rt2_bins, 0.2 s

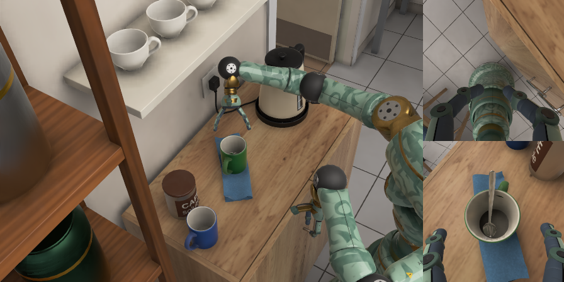R 431 -375 142, 13 59 -80, 98 -20 0, 83, tips 0 -50 96, 0 49 97. L 324 11 165, 17 0 -98, 0 -100 0, 17, tips 0 14 97, 0 -14 97. Camera 586 568 1130, -7 -67 -74, -98 18 -8

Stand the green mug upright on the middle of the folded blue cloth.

0 127 122 152 126 129 123 0 128 128 128 128 128 128 128 128 128 128 128 128 201 128 128 128 128 128 128
